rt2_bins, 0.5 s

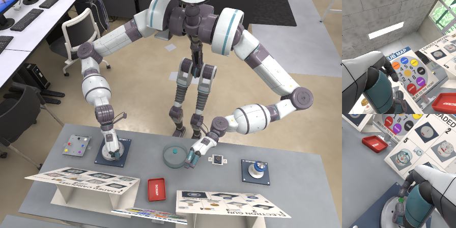R 732 -163 29, 4 2 -100, 84 55 5, 5, tips 24 39 133, 27 74 135, 9 55 79. L 701 249 174, 76 -13 -64, -63 12 -77, 14, tips 24 -34 133, 26 -83 136, 9 -54 93. Camera 1059 344 1104, -53 -26 -81, -42 91 -2

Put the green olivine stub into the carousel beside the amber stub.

0 130 120 150 128 127 122 223 128 123 128 127 136 128 128 127 137 128 128 128 128 128 128 224 128 128 128 128 128 128 128 128 128
